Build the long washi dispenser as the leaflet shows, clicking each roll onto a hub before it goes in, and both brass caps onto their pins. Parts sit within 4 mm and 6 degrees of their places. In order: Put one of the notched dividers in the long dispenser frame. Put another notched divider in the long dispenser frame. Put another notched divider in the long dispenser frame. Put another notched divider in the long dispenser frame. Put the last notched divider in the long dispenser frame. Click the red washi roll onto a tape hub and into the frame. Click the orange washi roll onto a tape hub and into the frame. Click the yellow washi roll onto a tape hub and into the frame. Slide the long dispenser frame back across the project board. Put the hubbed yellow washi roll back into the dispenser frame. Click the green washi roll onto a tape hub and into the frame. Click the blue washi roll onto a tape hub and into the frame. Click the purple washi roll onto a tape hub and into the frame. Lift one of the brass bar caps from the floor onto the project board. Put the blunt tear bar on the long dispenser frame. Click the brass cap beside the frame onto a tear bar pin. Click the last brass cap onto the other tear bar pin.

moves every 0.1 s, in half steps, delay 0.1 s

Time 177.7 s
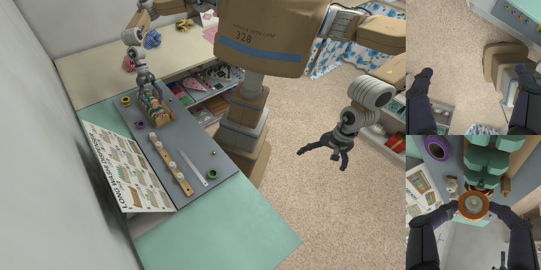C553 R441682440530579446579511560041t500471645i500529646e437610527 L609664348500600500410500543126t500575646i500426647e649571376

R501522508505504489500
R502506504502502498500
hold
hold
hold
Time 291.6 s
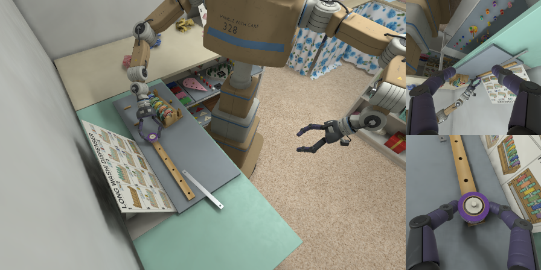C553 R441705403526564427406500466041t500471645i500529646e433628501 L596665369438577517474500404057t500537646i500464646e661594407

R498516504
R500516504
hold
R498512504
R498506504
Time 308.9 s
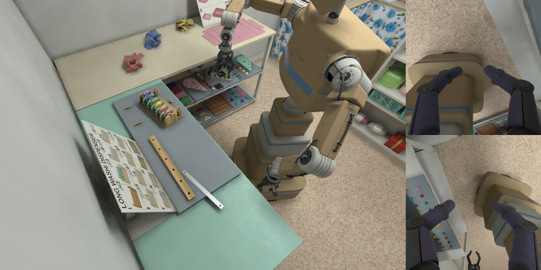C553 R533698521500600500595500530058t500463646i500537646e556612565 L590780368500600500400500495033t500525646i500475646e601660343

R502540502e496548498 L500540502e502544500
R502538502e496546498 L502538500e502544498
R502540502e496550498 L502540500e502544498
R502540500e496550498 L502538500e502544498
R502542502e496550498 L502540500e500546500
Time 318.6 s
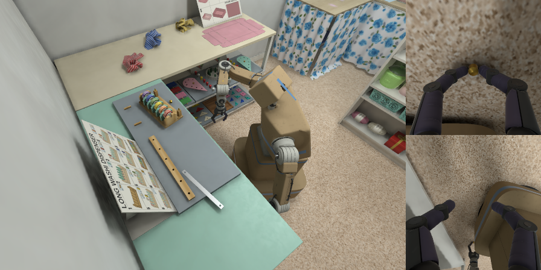C553 R533808521500600500595500530058t500463646i500537646e540726570 L590913369500600500400500495014t500516646i500485647e608791352

Lt500496498i500506497
Lt500492496i500513494
Lt500490495i500517492
Li500516493
Lt500490496
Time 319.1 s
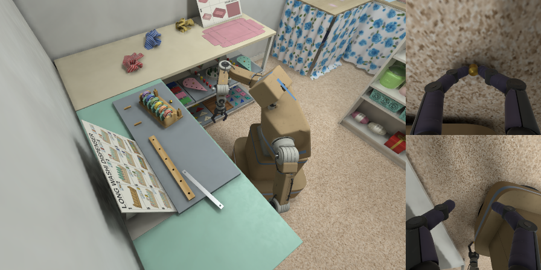C553 R533808521500600500595500530058t500463646i500537646e540726570 L590913369500600500400500495011t500514645i500487646e608791352

hold
hold
L500492500
L500484500
L502472500
L502460502
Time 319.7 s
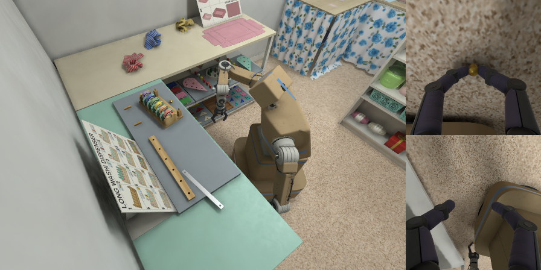C553 R533808521500600500595500530058t500463646i500537646e540726570 L590911369500600500400500495010t500514645i500487646e608790351

L502442500
L500432500
L500430500
L500436500
L500450500
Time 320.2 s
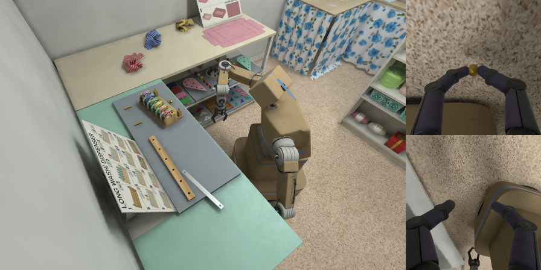C553 R533808521500600500595500530058t500463646i500537646e540726570 L590897369500600499400500495010t500514645i500487646e611781340

L500468502
L502484500
hold
hold
hold
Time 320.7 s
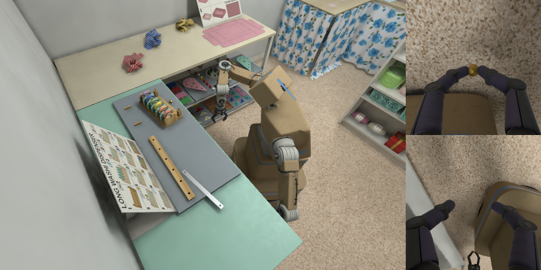C553 R533808521500600500595500530058t500463646i500537646e540726570 L590890369500600500400500495010t500514645i500487646e611776336

R500494502 L498496502
R500488500e502492500 L498490500e500494502
R500480500e504484500 L498480500500500502500e502486502
R502472500500500502500e506476499 L498472500e504476502
R502464502e508468499 L498464500e502470504
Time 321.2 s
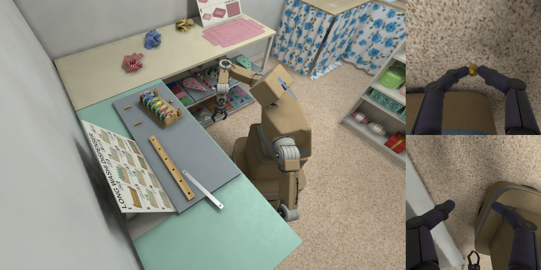C553 R533805521500600500595500530058t500463646i500537646e541724570 L590887369499600500400499495010t500514645i500487646e611775336

R500456500e510460499 L498458500e502464504
R500450500e510456499 L498450500e504458502
R502444500e510454499 L500444500e504454498
R502448500e510456499 L502448500e504456500
R500454500e510458499 L500454500e502460504
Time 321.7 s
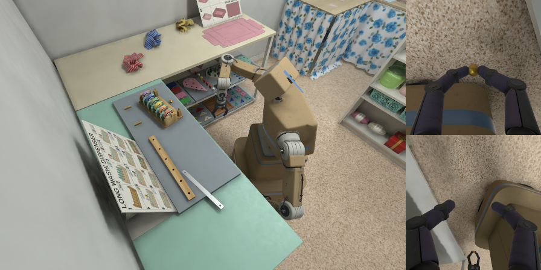C553 R533793521500600500595500530058t500463646i500537646e543713570 L589875369499600500400499495010t500514645i500487646e613764336

R500456500e510460499 L500456500e502462504
R502458500e508460499 L500456500e502462504
R502456502e508460499 L500456500e502460504
R502454502e510460499 L502456502e500458504
R500452500e510456499 L502452500e502456504
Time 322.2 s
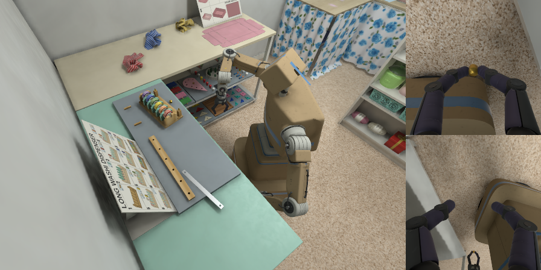C553 R533780521500600500595500531058t500463646i500537646e546700570 L589863369499600500400499495010t500514645i500487646e614751337

R500456500e508458497 L500454500e502458504
R502456502e508460499 L500454500e502460502
R502458502e508462499 L500458500e500462504
R502456500e508460499 L502458500e502460504
R502458500e508460497 L502458502e502460504
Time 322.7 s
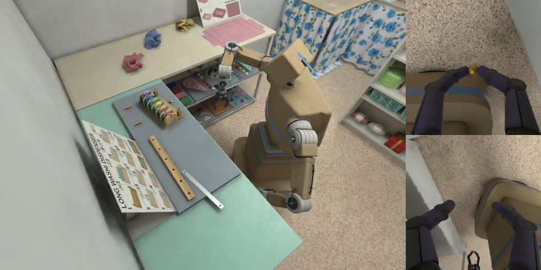C553 R533770521500600500595500530058t500463646i500537646e548691569 L589852369499600500400499495010t500514645i500487646e615742338

R502454500e508458497 L502454502e502458502
R502456500e506460497 L502456500e500460502
R502460502e506462497 L500458500e500462504
R502458502e506460499 L500456502e502460504
R500454500e506458497 L502452502e502458504
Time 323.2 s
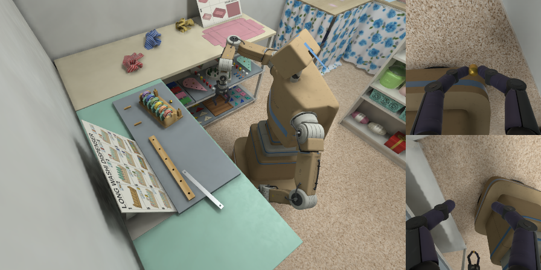C553 R533760521500600500595500530058t500463646i500537646e550680569 L589842369499600500400499495010t500514645i500487646e615731338

R502454500e506458497 L502454500e500458502
R502460502e506462497 L502460500e500462504
R502458502e506460499 L500456500e500460504
R502458502e506460497 L502456500e500460504
R502456500e506458497 L502456500e500460504
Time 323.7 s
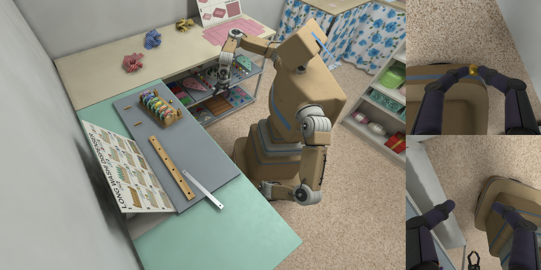C553 R533748521500600500595500530058t500463646i500537646e551669568 L589830369499600500400499495010t500514645i500487646e616720339

R502456500e504460498 L502456502e500460504
R500456502e504460498 L502454502e500460502
R500456502e504460498 L502456502e500460502
R502460502e504462498 L502460500e498462504
R502466500e504464498 L502464500e499464508
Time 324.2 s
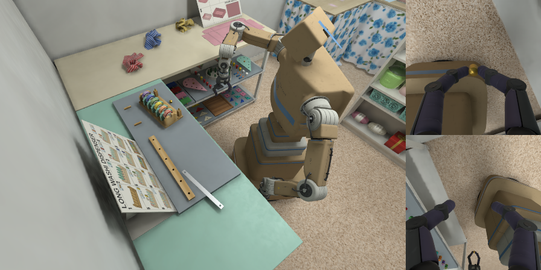C553 R533738521500600500595500530058t500463646i500537646e553658567 L590819369499600500400499495010t500514645i500487646e617709339

R502474500e502470496 L502472500e499470510
R502482502e502482498 L502480502e499482506
Re500492498
R502496502
hold
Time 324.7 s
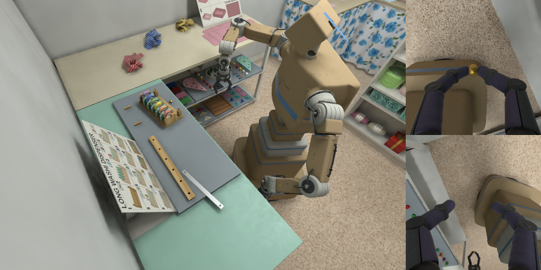C553 R533733521500600500595500530058t500463646i500537646e553651567 L590815369499600500400499495010t500514645i500487646e617703341

hold
R502494502 L502494500
R502488502 L500490500
R502480500e502484498 L500480500e498486502
R502470500e502472498 L500470500e498474504
R502462502e504464498 L500462500e498464504
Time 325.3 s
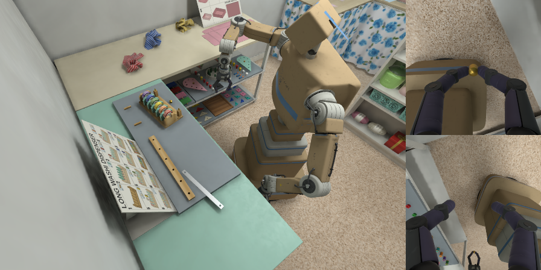C553 R533729520500600500595501530058t500463646i500537646e554648567 L590811369499600500400499495010t500514645i500487646e617700341

R502456502e504460498 L500456502e498460502
R500446502e504452498 L500444500e500454498
R502444500e504454498 L500444500e500454498
R502448500e504456498 L502450500e500456500
R502454500e502456498 L500454502e498458502
